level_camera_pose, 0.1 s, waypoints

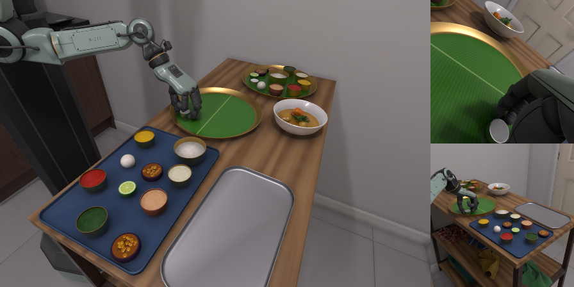R -88 432 669, 0 100 0, 88 0 -48, 40, tips 20 26 149, 31 86 150, 8 86 150, -13 49 77. Base. Camera 456, 2 65 76, 100 -4 0
R478608417500600500588500452040t500500500i500500500m500500500r500500500 B500500500

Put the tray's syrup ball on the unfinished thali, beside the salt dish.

R478608417500600500588500452041r500500502
